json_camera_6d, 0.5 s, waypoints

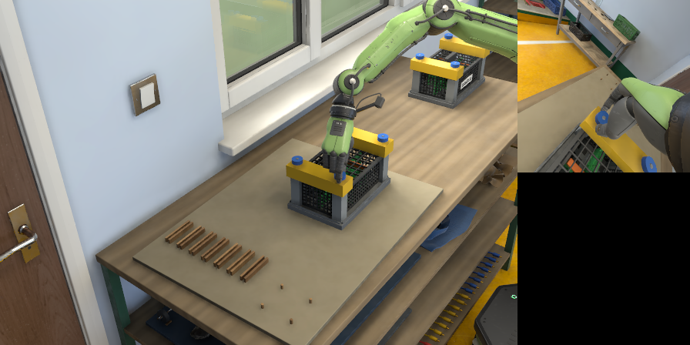R 205 3 1545, 6 83 55, -38 53 -76, 14, tips 13 26 124, 16 66 126, 6 43 70, -10 41 62. Base. Camera 1037, -6 -83 -55
{"arm": {"position": [0.205, 0.003, 1.545], "rotation": [0.922, 0.167, -0.349, -0.382, 0.529, -0.757], "gripper": 0.014, "thumb": [0.013, 0.026, 0.124], "index": [0.016, 0.066, 0.126], "middle": [0.006, 0.043, 0.070], "ring": [-0.010, 0.041, 0.062]}, "base": [0.000, 0.000, 0.000]}

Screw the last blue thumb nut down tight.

{"arm": {"position": [0.203, 0.003, 1.546], "rotation": [0.919, 0.173, -0.354, -0.390, 0.529, -0.754], "gripper": 0.009, "thumb": [-0.002, 0.030, 0.124], "index": [0.032, 0.062, 0.126], "middle": [0.006, 0.043, 0.070], "ring": [-0.010, 0.041, 0.062]}, "base": [0.000, 0.000, -0.001]}
